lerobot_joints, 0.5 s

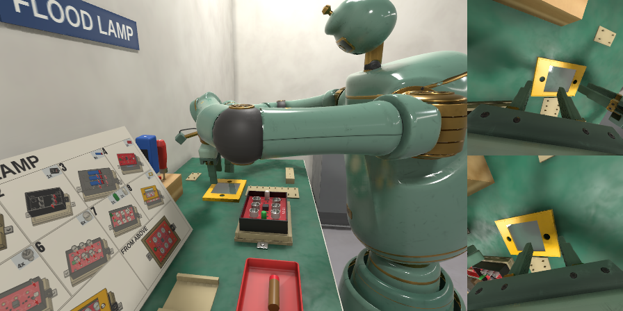R joints 92 45 -77 103 -116 95 -152, 539 -150 834, -1 34 -94, -2 -94 -34, 50. L joints 106 22 -88 92 121 -89 94, 550 3 872, 2 -32 -95, -2 -95 32, 50. Torso joints 181. Base. Camera 365 729 1137, 17 -95 -27, -99 -17 -3
{"right_j1.pos": 92.5, "right_j2.pos": 45.2, "right_j3.pos": -76.7, "right_j4.pos": 102.7, "right_j5.pos": -115.7, "right_j6.pos": 94.7, "right_j7.pos": -152.0, "right_grip.pos": 46, "left_j1.pos": 106.0, "left_j2.pos": 21.7, "left_j3.pos": -87.6, "left_j4.pos": 91.8, "left_j5.pos": 121.4, "left_j6.pos": -88.7, "left_j7.pos": 94.3, "left_grip.pos": 45, "t1.pos": 181.3, "forward.pos": 0.0, "left.pos": 0.0, "turn_left.pos": 0.0}

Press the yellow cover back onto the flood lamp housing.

{"right_j1.pos": 92.4, "right_j2.pos": 45.2, "right_j3.pos": -76.7, "right_j4.pos": 103.0, "right_j5.pos": -115.9, "right_j6.pos": 94.6, "right_j7.pos": -151.7, "right_grip.pos": 46, "left_j1.pos": 100.7, "left_j2.pos": 21.6, "left_j3.pos": -88.0, "left_j4.pos": 92.8, "left_j5.pos": 115.7, "left_j6.pos": -83.8, "left_j7.pos": 92.7, "left_grip.pos": 45, "t1.pos": 181.4, "forward.pos": 0.1, "left.pos": 0.1, "turn_left.pos": 0.0}
